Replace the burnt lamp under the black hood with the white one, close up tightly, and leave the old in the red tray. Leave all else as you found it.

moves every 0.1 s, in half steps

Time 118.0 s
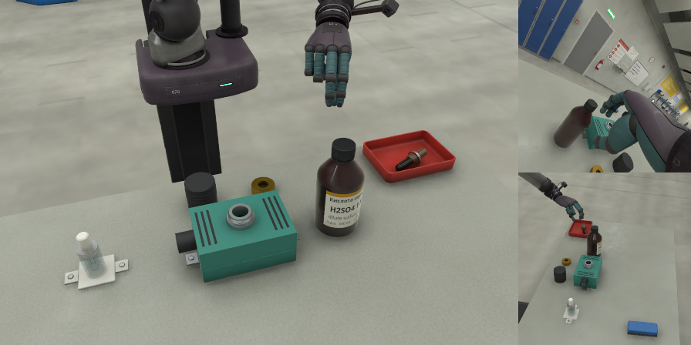C539 R532593413495587452481452414043t514518625i524575625m506576625r490540566l479539559e474501477

R341486445483544459500
R342494444481544458500
R341498443481544458500
R342504444482544456500
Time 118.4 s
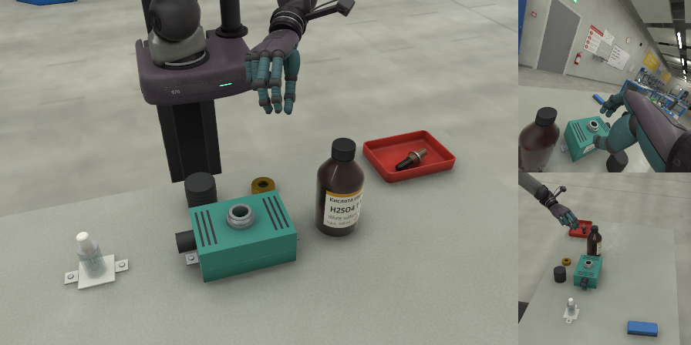C539 R511591405501584445455451425043t514518625i524575625m506576625r490540566l479539559e465498482

R342508444482546456500
R341516445482546456500
R342526444483544459500
R346536446483544459500
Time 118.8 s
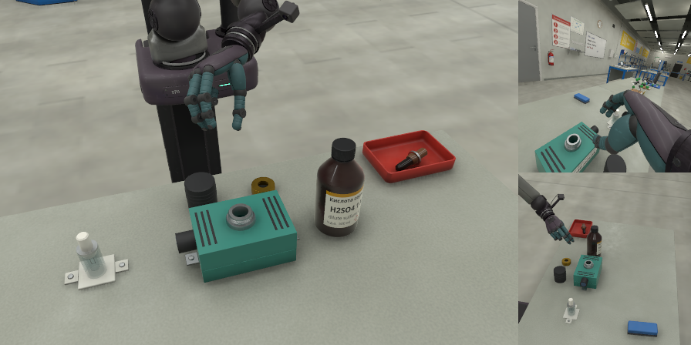C539 R487593395506577437429459443043t514518625i524575625m506576625r490540566l479539559e461498482

R349548448483542459500
R354558448483542459500
R355568449483542462500
R358574449483540462500
